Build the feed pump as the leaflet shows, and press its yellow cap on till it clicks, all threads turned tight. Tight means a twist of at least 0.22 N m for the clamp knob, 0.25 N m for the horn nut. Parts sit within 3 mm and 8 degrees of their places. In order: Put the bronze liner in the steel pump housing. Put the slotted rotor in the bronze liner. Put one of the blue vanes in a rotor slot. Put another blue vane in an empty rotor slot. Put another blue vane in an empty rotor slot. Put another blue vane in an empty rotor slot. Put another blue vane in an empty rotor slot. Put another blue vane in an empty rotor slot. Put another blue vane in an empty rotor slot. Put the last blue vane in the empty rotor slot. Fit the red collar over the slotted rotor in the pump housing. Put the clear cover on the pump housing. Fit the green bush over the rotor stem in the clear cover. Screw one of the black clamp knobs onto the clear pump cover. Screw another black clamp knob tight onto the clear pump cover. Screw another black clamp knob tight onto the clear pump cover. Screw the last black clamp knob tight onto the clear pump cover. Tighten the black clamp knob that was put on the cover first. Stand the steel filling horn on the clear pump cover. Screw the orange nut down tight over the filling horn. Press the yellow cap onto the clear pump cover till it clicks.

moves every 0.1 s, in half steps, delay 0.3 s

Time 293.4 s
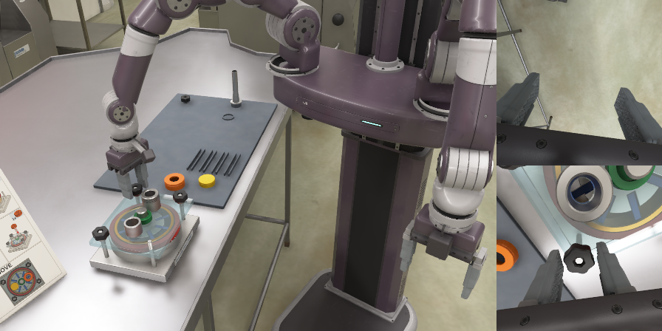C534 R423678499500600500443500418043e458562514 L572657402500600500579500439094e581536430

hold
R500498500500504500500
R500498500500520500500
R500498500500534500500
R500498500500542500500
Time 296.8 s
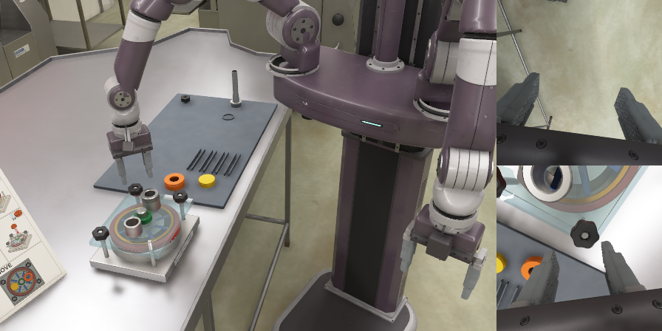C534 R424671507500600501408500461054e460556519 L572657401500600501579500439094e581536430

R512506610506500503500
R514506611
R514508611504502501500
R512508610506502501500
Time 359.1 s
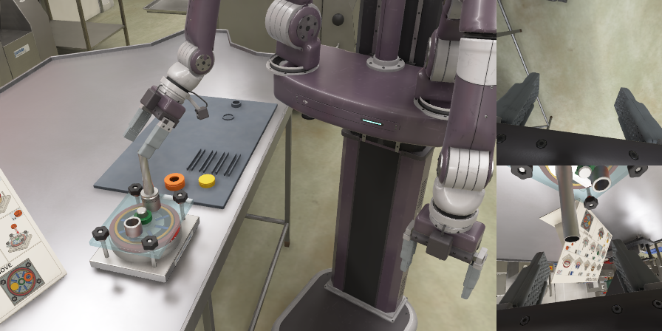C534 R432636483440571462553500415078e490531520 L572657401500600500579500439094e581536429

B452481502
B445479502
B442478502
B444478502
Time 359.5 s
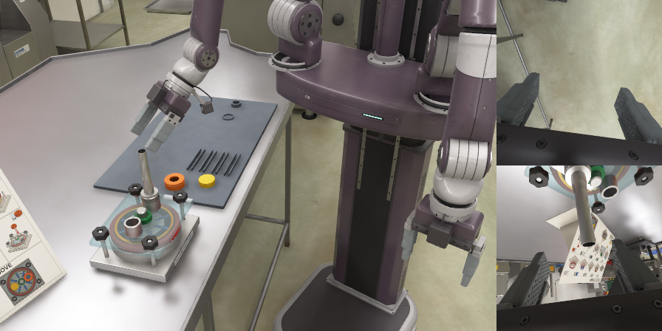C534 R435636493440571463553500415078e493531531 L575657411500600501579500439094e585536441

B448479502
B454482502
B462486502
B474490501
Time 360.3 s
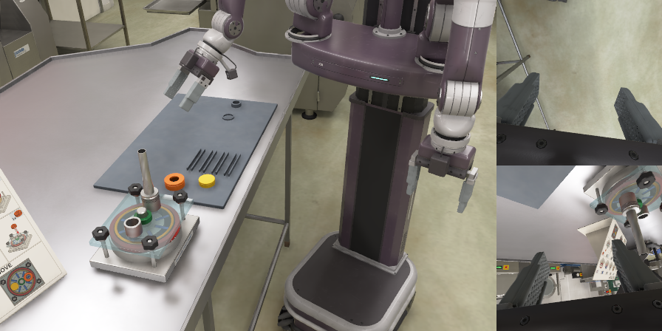C534 R449636536440570461554500416078e505531572 L590656456500600500580500440094e598536483

hold
R503496508500500500500
hold
hold
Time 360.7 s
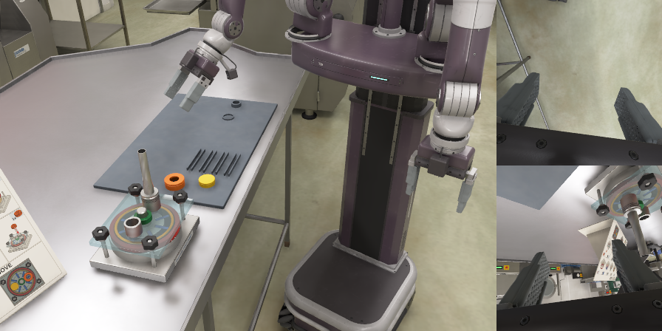C534 R448636535441571462554500416078e506531573 L589657455500600501580500440094e598536484

R500500498
hold
hold
R502508502
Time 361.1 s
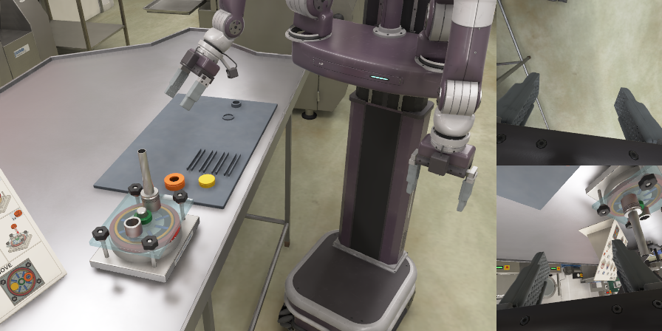C534 R449636536441571462554500416078e506531573 L589657456500600500580500440094e598536484

R500524502
R498546500
R498568500
R498584500
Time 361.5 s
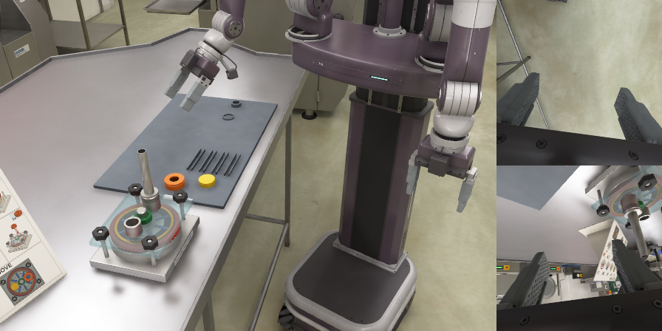C534 R449637536441571462554500416078e505532572 L589657456500600500580500440094e598536484

R500592500
R502592502
R504594502
R504590502
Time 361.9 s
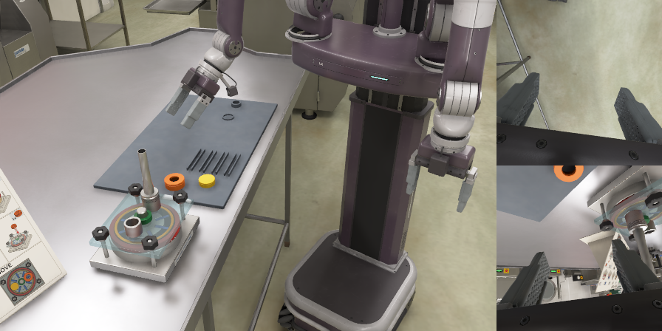C534 R448651535441571462554500416078e497543567 L589657456500600500580500440094e598536484

R504584502
R502568502
R502548502
R504526502
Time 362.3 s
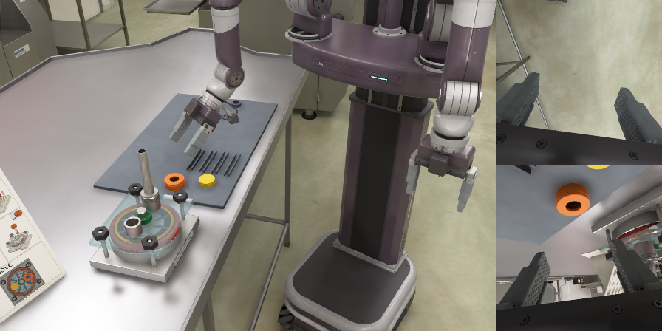C534 R448671535441571462554500416078e489562561 L589657456500600500580500440094e598536484

R504510502
R502500502
hold
R500498502500500500494
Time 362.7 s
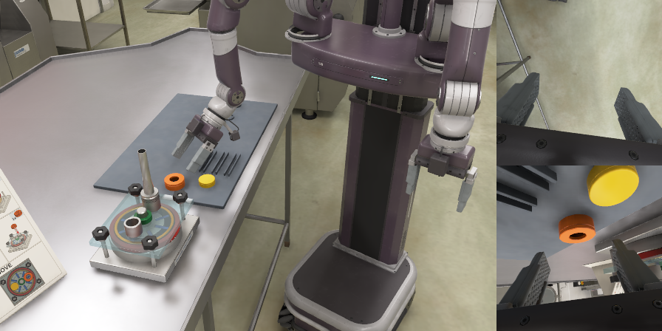C534 R448683535441571462554500416078e486573560 L589657456500600500580500440094e598536484

R494508499
R487524494
R479534489
R474536485
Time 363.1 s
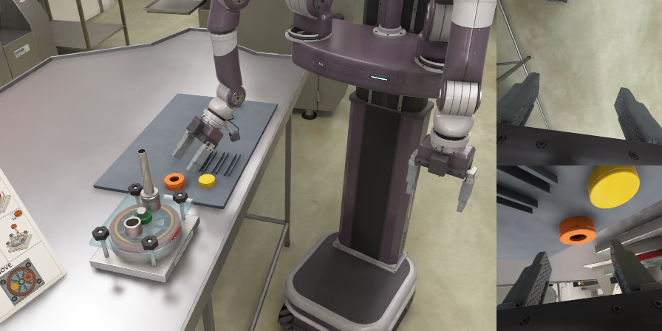C534 R448683535441571462554500416072e486573560 L589657456500600500580500440094e598536484

R474532485
R477528487
R485518492
hold
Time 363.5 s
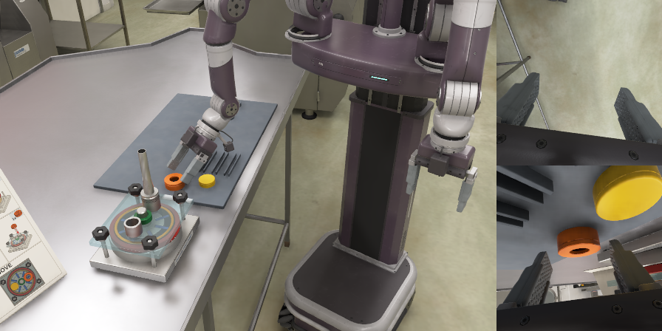C534 R442691532441571462554500416072e484580559 L589657456500600500580500440094e598536484

hold
R502498500500502500460
R502498500500502500460
R502498500500500500460
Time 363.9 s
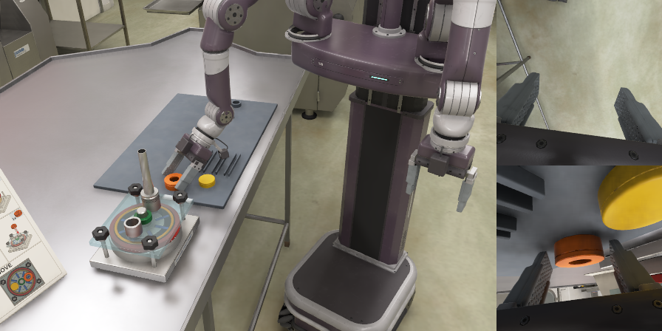C534 R440695530441571462554500416072e482585558 L589657456500600500580500440094e598536484

R502498502500498500490
R502498502500500500490
R502498502500500500490
hold
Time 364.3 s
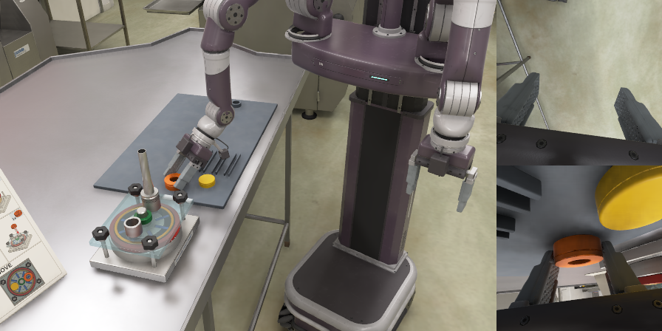C534 R440695530441571462554500416055e482585558 L589657456500600500580500440094e598536484

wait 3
R500478500
R500456500
R502430502
R502408502
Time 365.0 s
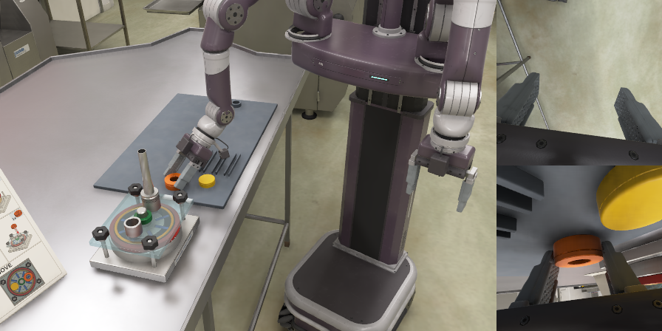C534 R440695530441571462554500416055e482585558 L589657456500600500580500440094e598536484

R502396500
R502392498
R504392499
R504392499
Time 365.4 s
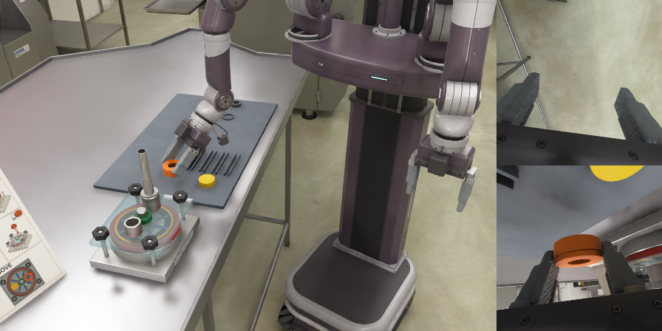C534 R440680531441571462554500416055e485571559 L589657456500600501580500440094e598536484

R508392499500498500500
R510392497
R516396498500496500500
R521406497500494500500
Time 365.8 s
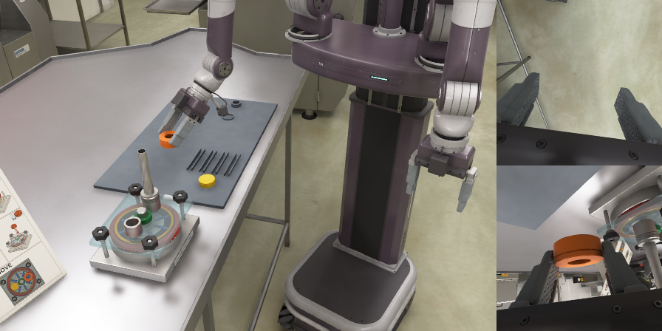C534 R441657530441571462554500416055e492550563 L589657456500600501580500440094e598536484

R521428495
R519454496500496500500
R510476497
hold
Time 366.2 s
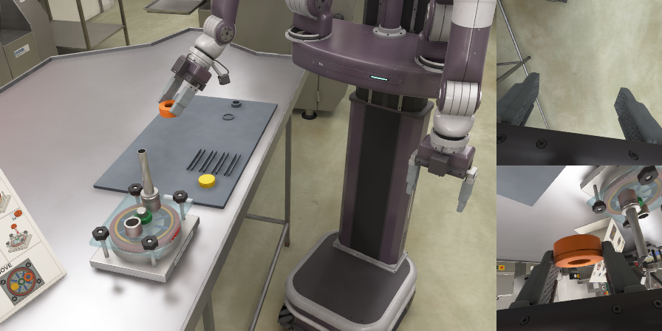C534 R444635530442571460556500417055e504533571 L589657456500600501580500440094e598536484

hold
hold
B501500500
B507503500
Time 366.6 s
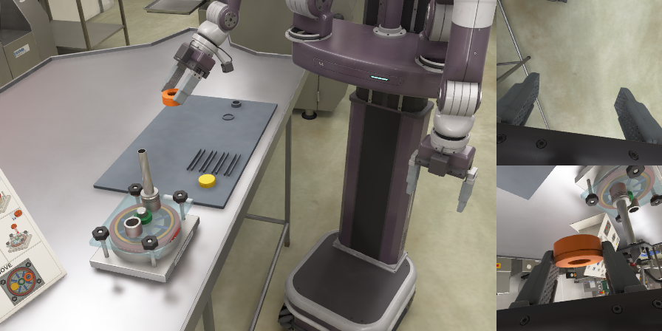C534 R447629529442571460558500418055e509529573 L589657456500600501580500440094e598536484

B520507500
R501500496 B533512500
B544516500
B552518500
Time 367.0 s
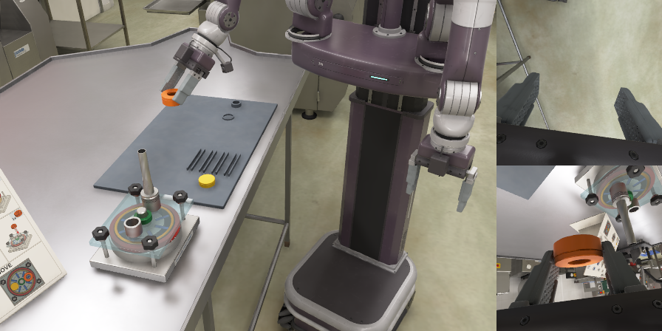C534 R446629528442571459558500418055e508529572 L589656455500600500580500440094e598536483

B555519500
B553519500
B548517500
R505494509498500500500 B539514500
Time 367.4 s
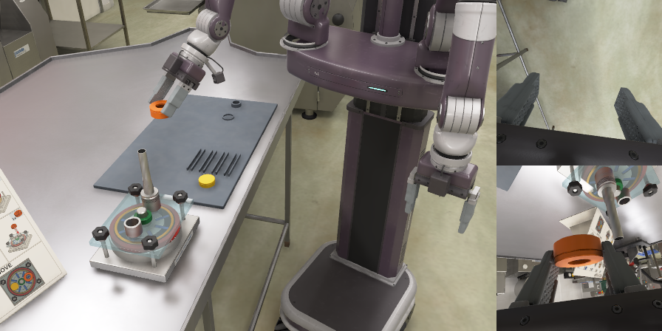C534 R441629510442571459558500418055e503529553 L583657437500600500580500440094e592536464

B527510500
B513505500
hold
hold
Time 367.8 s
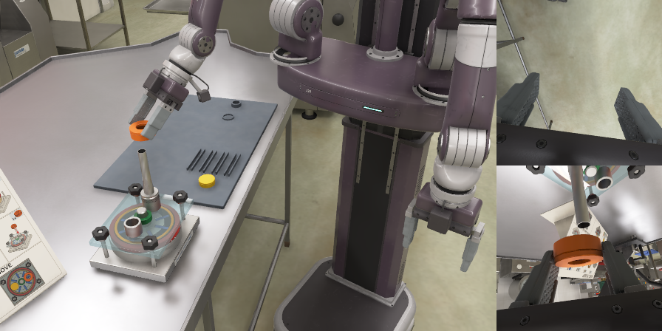C534 R434629487443571460558500418055e496528533 L576657415500600501580500440094e585536444

R499498506
hold
hold
hold
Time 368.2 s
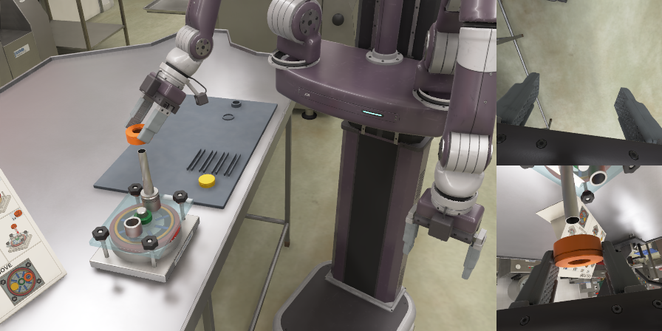C534 R433629485442571459558500418055e495528529 L576656412500600500580500440094e585536440

hold
hold
hold
R501514504
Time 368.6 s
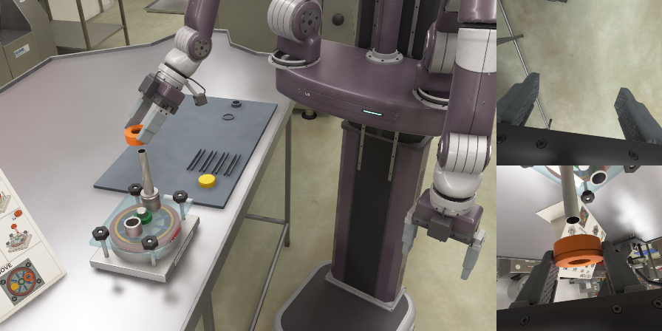C534 R433629484443571459558500418055e495529529 L575657412500600501580500440094e584536440

R502532502
R502538502
R501534504
R501532504
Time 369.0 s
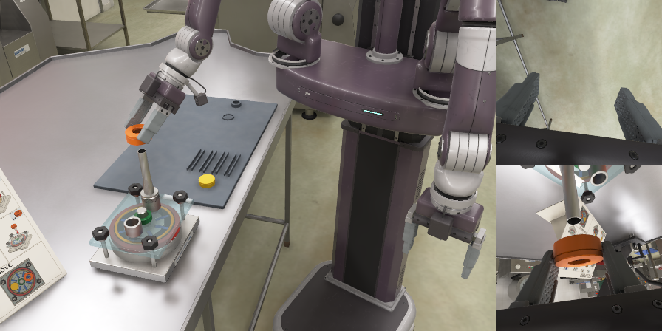C534 R433630485443571459558500418055e494529529 L576657412500600500580500440094e584536440

R502534502
R502546502
R502558502
R502564502
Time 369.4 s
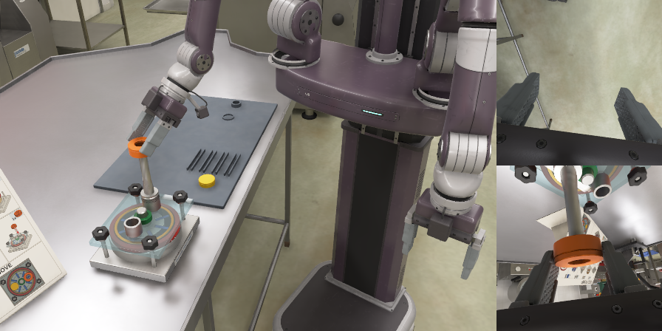C534 R433639485443571459558500418055e490534526 L575657412500600500580500440094e584536440

R502564502
R504556502
R504540502
R504520502
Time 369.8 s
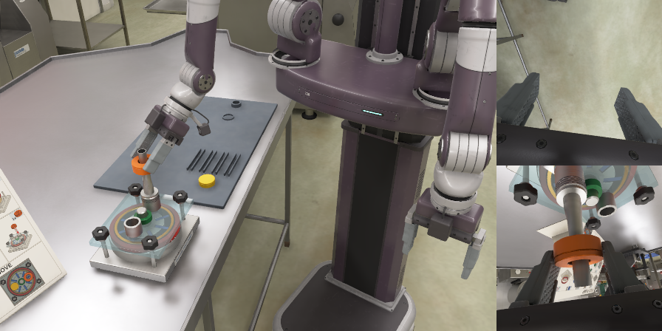C534 R433651485443571459558500418055e483544521 L575657412500600500580500440094e584536440

R502504502
hold
hold
hold
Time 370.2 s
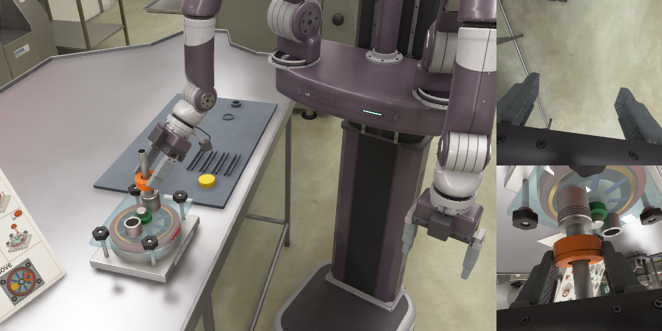C534 R433660485442571459558500418055e479552518 L575657412500600500580500440094e584536440

R500502502
R500504502
R502506502
R502508502
R502510502
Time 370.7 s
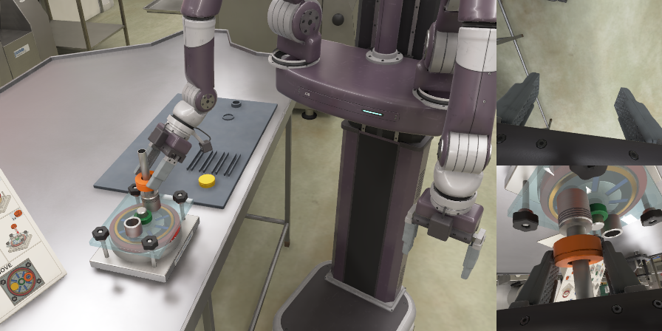C534 R433661485443571459558500418055e479552518 L575657412500600500580500440094e584536440

R502510502
R502510502
R502508500
R500508500
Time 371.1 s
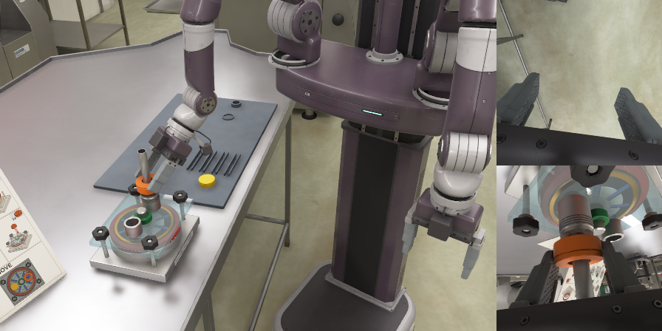C534 R433663486443571459558500418055e478554518 L575657412500600500580500440094e584536440

R500510502
R502510502
R502508502
R502504502
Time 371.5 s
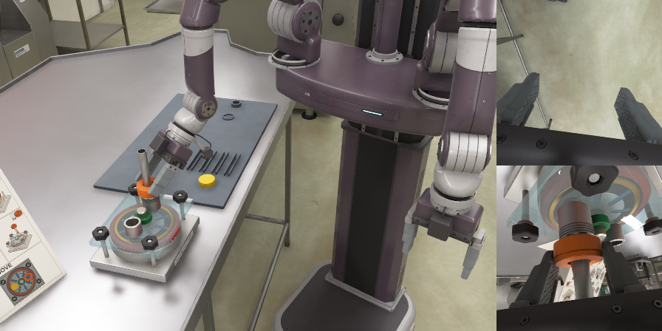C534 R433666485443571459558500418055e477556517 L575657412500600500580500440094e584536440

R501502506
R502498502500500500500
hold
hold
